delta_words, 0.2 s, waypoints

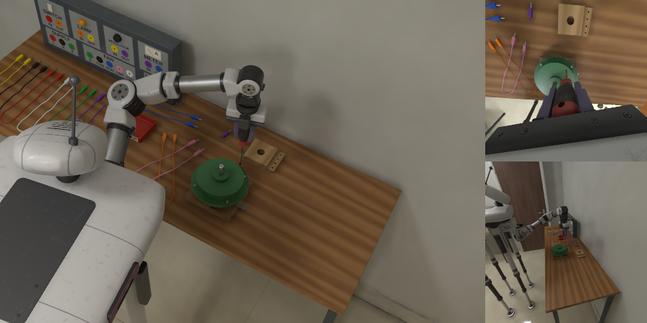R 109 1310 1144, 0 100 0, 98 0 -19, 32. Base. Camera 1569, 6 78 62, 100 -8 0

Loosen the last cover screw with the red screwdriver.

R right 8 up 1 near 4 cw 27 close 32
